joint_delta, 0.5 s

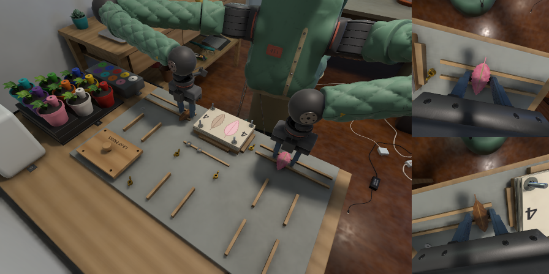R joints 105 67 -101 137 96 -88 80, 524 -275 32, 0 0 -100, 19 98 0, 41. L joints 119 40 -118 127 103 -71 69, 595 103 32, 0 0 -100, 18 98 0, 47. Torso joints 456. Camera 1068 39 598, -60 -26 -75, -40 92 0

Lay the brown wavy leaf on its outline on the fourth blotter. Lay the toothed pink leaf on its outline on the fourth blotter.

R498500500499499501500496 L498499499499499500500496
